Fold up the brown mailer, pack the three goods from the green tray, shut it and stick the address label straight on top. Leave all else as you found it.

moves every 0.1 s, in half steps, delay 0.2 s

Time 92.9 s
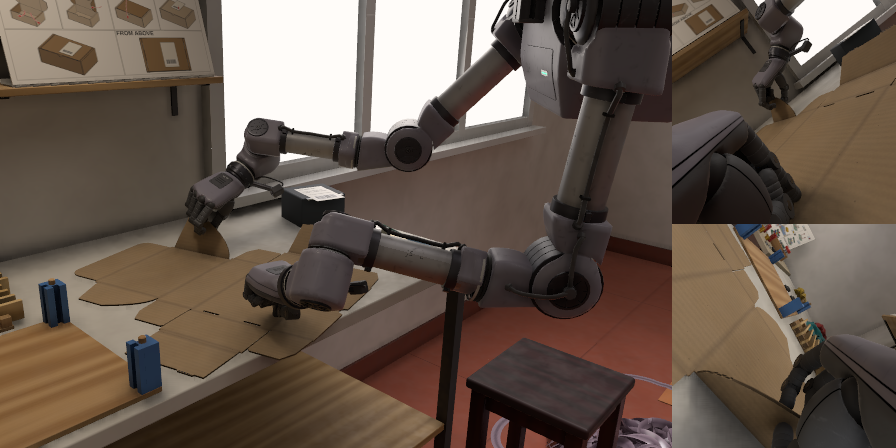C517 R433606561455589495459474413001t516533606i522553604m505544567r488541559l473537554e540557567 L479613486478589539546545424000t521456580i521451625m505457575r489460566l473462559e580578447

Rt501509497i500494499m500500497r500501498l500501498
Rt501510496i499493498m500501498
Rt501511496i499492497m500501498r500501499l500501499
Rr500501500 Li500497500
Rt501512495i499492496l500501499
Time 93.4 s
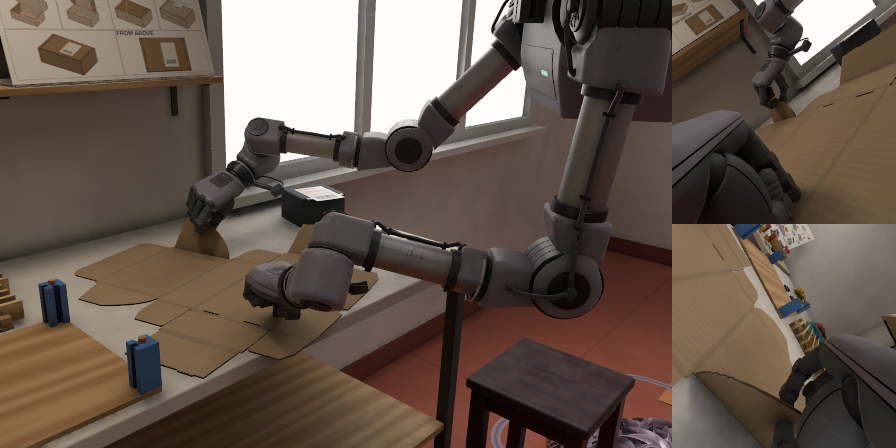C517 R434605561455589495458474413000t516535608i521549607m505545562r488543556l472540551e540557567 L479613486478589539546545424000t521456581i521450625m505457575r489460566l473462559e580578447

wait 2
R509492498
R513476495 Li500497500
R516468493
R516468491
R523464489503498505500t502512494i499489493 Li500497500
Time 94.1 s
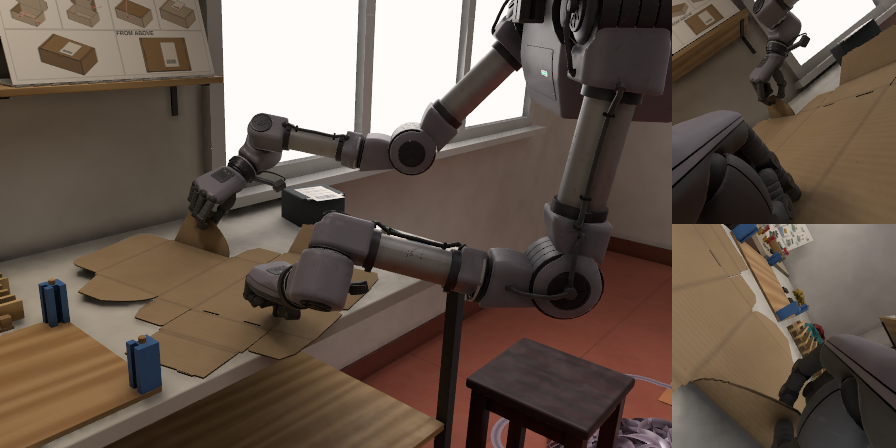C517 R435601560455589495458474413000t515536608i521550608m505545562r488543556l472540551e543560566 L479613486478589539546545424000t521456581i521450625m505457575r489460566l473462559e580578447

R530458486504498509500
R534458485506498510500 Li500496501
R536458485507496508500
R543460481507496508500 L509532504
R552464477507496508500
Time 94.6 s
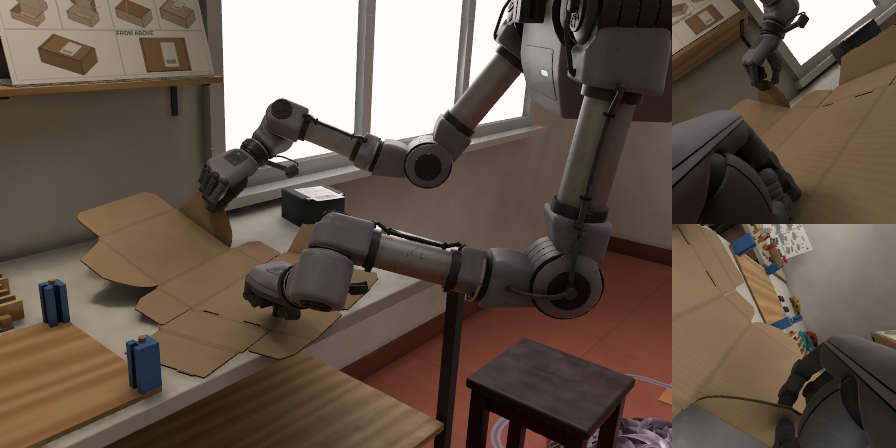C517 R442590556449586498461475411000t515536608i521549609m505545562r488543556l472540551e551566562 L479613486478589539546545424000t521456581i521450625m505457575r489460566l473462559e580578447

R557466476507496508500t503512495i499489491
R555468475507494508500
R552478477507494506500
R552488477505496503500
R553492475503496503500
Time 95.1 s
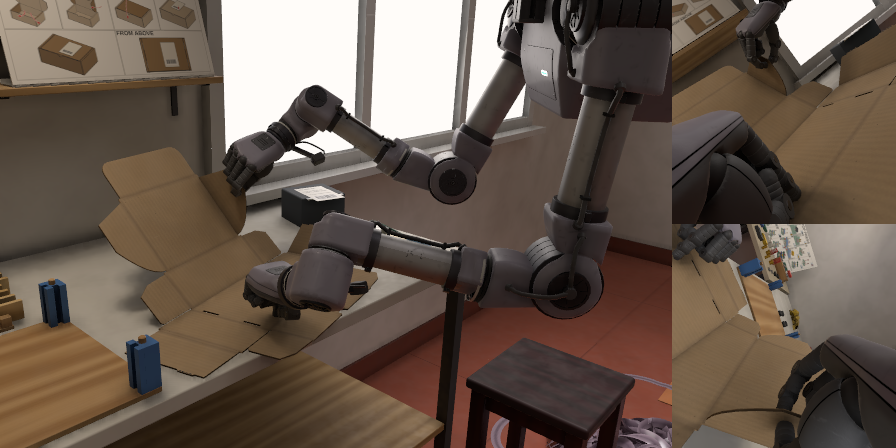C517 R457580549441581502467479408000t514535609i521548608m505545562r488543555l472540551e563572554 L479613486478589539546545424000t521456581i521450625m505457575r489460566l473462559e580578447

R548494478503496503500t505514492
R515502497500500498500
R476512515493504494500
R456516525492506492500
R453516527492508492500
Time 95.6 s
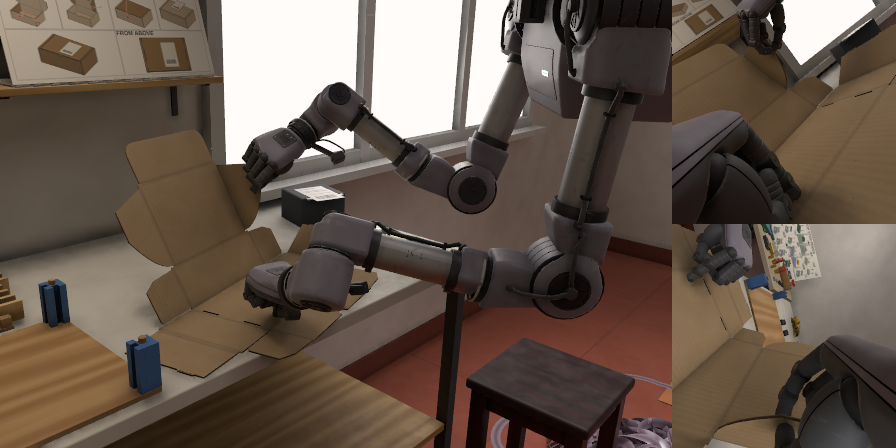C517 R460579547439579502468478408000t513535610i521547607m505545562r488543556l472540551e567573551 L479613486478589539546545424000t521456581i521450625m505457575r489460566l473462559e580578447

R456522525493504492500
R458526526496502491500
R460530526496500491500
R464528525496500491500t504511495i500493496
R478518518497500493500t501504498i500498498
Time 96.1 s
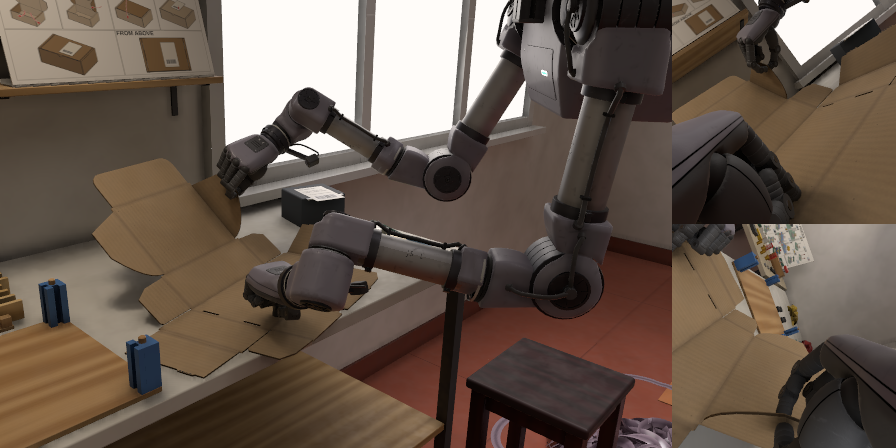C517 R448585553446584499463475410000t514535610i521547607m505545562r488543556l472540551e556569560 L479613486478589539546545424000t521456581i521450625m505457575r489460566l473462559e580578447

Rt499500500i500501500
Rt499499500
Ri500501500
Rt500499499i500501500
Rt500497499i500503500
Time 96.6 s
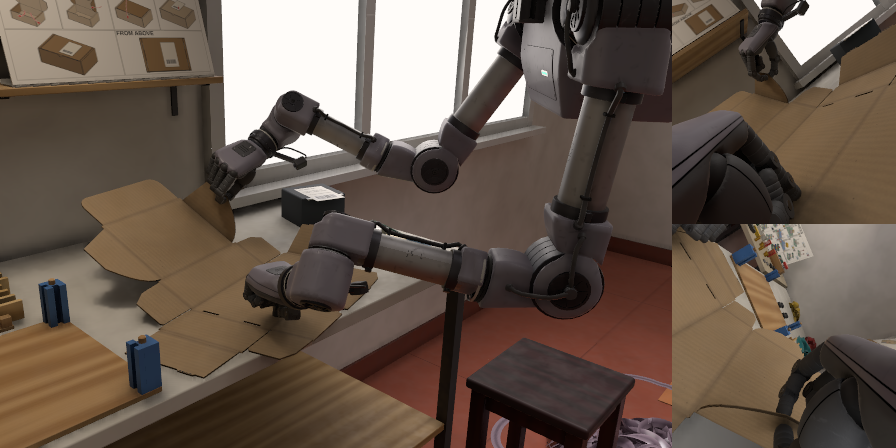C517 R445587555449586498462475411000t513532610i521549607m505545562r488543556l472540551e553567562 L479613486478589539546545424000t521456581i521450625m505457575r489460566l473462559e580578447

Rt501494499i501509502m500499503r500499503l500499502
Rt502492498i501514502m500499506r500499505l501498505
Rt502492499i501512502m500500507r500499505l500498506
Rt503495498i501508501m500500506r500499505l500499505
Rt502498499m500500506r500499505l500500504
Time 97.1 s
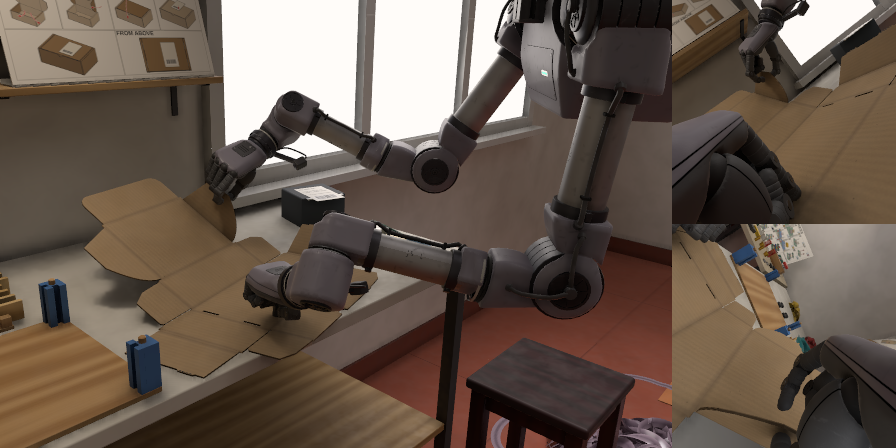C517 R445587555448586498462475411015t515523608i522562609m505544568r488542561l473538555e553567562 L479613486478589539546545424000t521456581i521450625m505457575r489460566l473462559e580578447

Rt501501499r500499504
Rt501502499
Rt500503499
Rt500503499
Rt500503499 Li500497500
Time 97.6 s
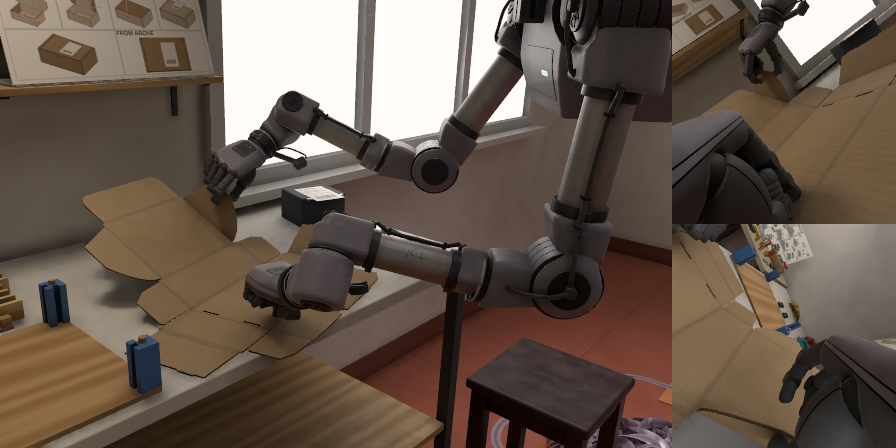C517 R445587555448586498462475411017t516522607i523566609m505544574r489540566l473538559e553567562 L479613486478589539546545424000t521456581i521450625m505457575r489460566l473462559e580578447

Rt500502500
Rt500502500
Rt499501501
Rt499501501
Rt499501501
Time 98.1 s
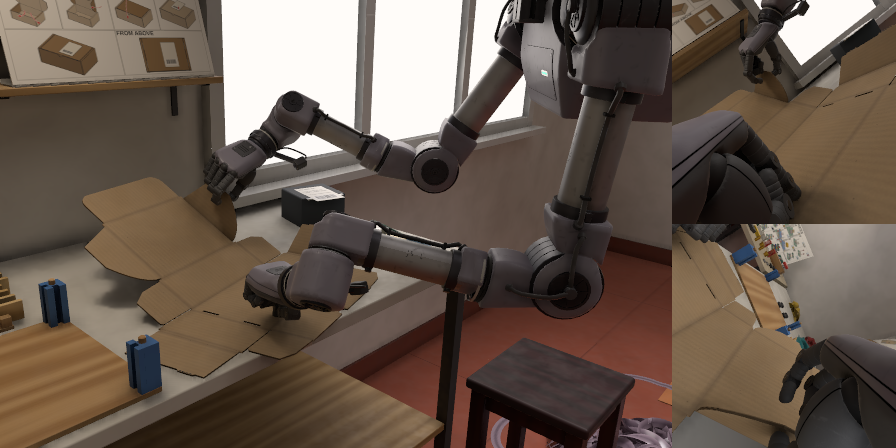C517 R445587555448586498462475411015t516525608i523566609m505544574r489540566l473538559e553567562 L479613486478589539546545424000t521456581i521450625m505457575r489460566l473462559e580578447

R506498501t499497501i500503500
R520484504t500493502i501507500
R534468505498500498500t500491500i501507500
R541462507t500492499
R541466509499502496500t500497499
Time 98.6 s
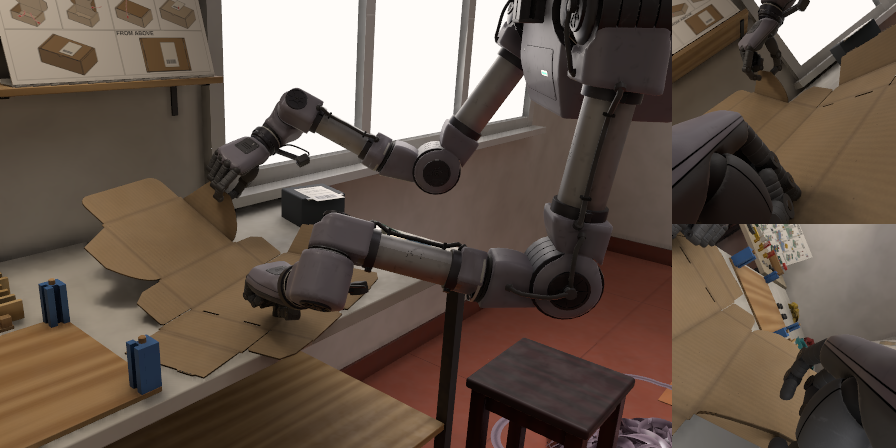C517 R448583555449586498462475411025t515518610i523572609m505544574r489540566l473538559e555568562 L479613486478589539546545424000t521456581i521450625m505457575r489460566l473462559e580578447

R537488516492512490500t500502499
R534510524485522486500t500504500
R533524526483526484500t500504500 L509532504
R531524527483528484500
R531524527483528482500
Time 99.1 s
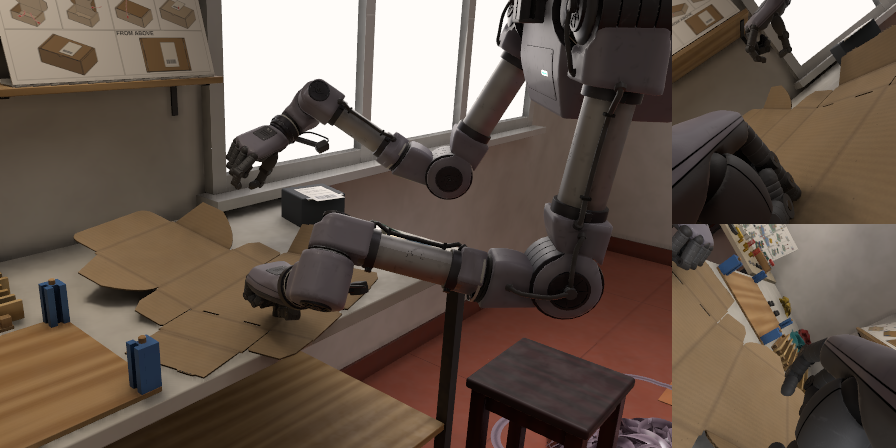C517 R458581559457590496448471420025t515518609i523573609m505544574r489540566l473538559e563571566 L479613486478589539546545424000t521456581i521450625m505457575r489460566l473462559e580578447

R531522527483526482500 Li500498500
R533524528483526484500
R533524528483528484500
R533524526483528484500
R530520523485524484500
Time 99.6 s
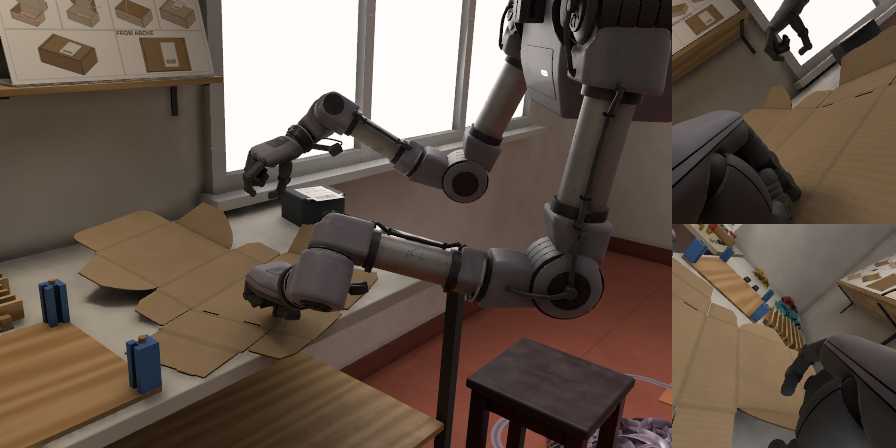C517 R466588566470595491424470442024t515519609i523573609m505544574r489540566l473538559e573574571 L479613486478589539546545424000t521456581i521450625m505457575r489460566l473462559e580578447

R521514517490514490500
hold
hold
hold
hold
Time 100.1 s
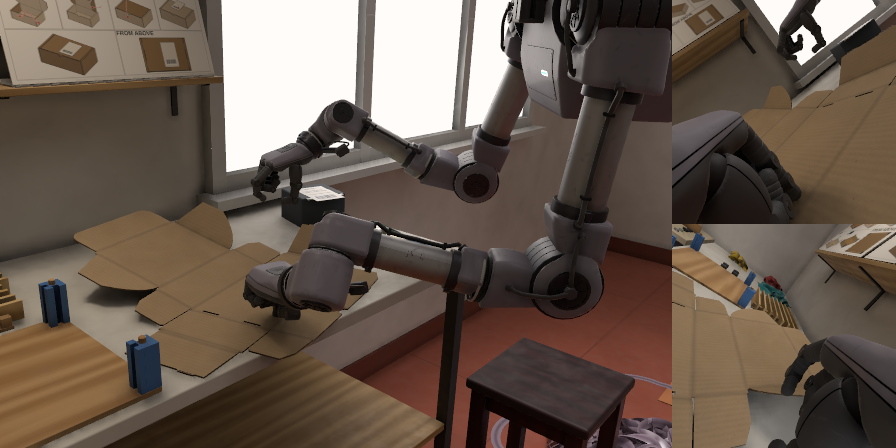C517 R470591569476596486416472453024t515519609i523573609m505544574r489540566l473538559e577574574 L479613486478589539546545424000t521456581i521450625m505457575r489460566l473462559e580578447

hold
R507502504
Li500498500
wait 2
Rt503501501i500503502m500500501
Rt523514504i501517507m500501515r500499505l500500501
Rt544535497i504540505m500524544r500506530l500500514
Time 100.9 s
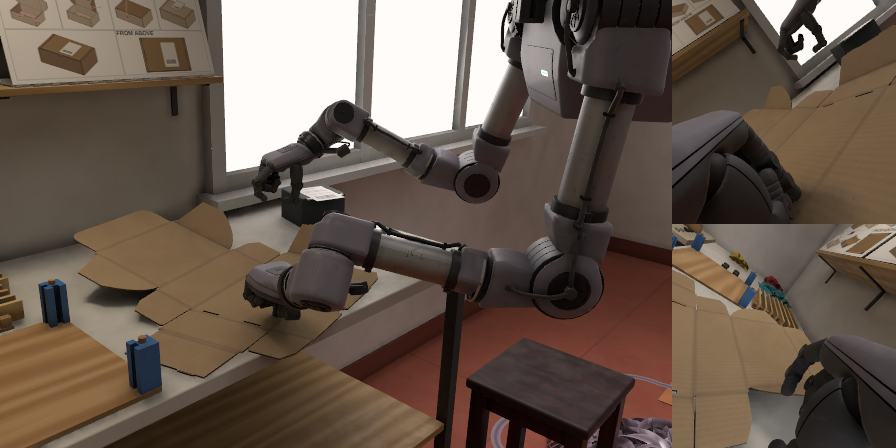C517 R470591569476596486416472453024t516519609i523574610m505544574r489540566l473538559e577574575 L479613486478589539546545424000t521456581i521450625m505457575r489460566l473462559e580578447

Rt546554482i505552495m500575545r497544553l497518538
Rt524563467i505545485m500605509r493589535l488561539
Rt496553468m500582482r492591502l484577514
Ri501511491l486563486
Rt493508496i501505496m500504496r498519487l495522489
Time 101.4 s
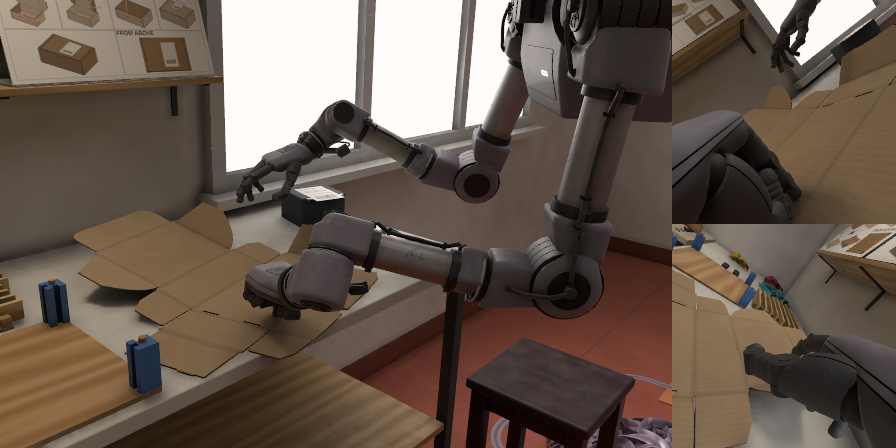C517 R470591569476596486416472453034t569591582i529636604m505644611r482621615l462593604e577574575 L479613486478589539546545424000t521456581i521450625m505457575r489460566l473462559e580578447

Rt498496506i500496504m500476517r500501499l499505496
Rt494489512i498483514m500427520r504456518l504484510
Rt484485515i497478517m500398482r508409499l512442509
Rt476483512i497477514m500420446r507409459l516422477 Li500498500
Rm500465447r503449438l511442456 Li500498500
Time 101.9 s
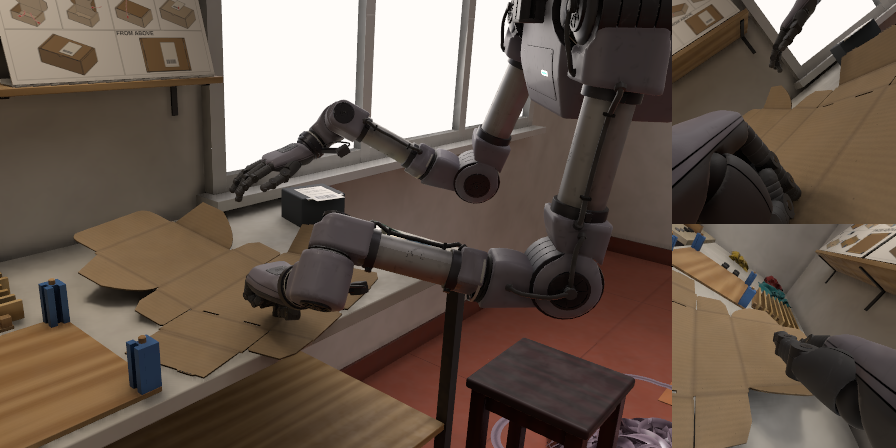C517 R470591569476596486416472453000t552592588i528625613m505574621r485589620l462593603e577574575 L479613486478589539546545424000t521456581i521450625m505457575r489460566l473462559e580578447

Rl504479458 Li500498500
Rt497496502m500499493 Li500498500
Rt498498502m500501494l500501493 Li500498500
R498516508500500502500 Li500498500
R489546520499500506500t499500499 Li500498500
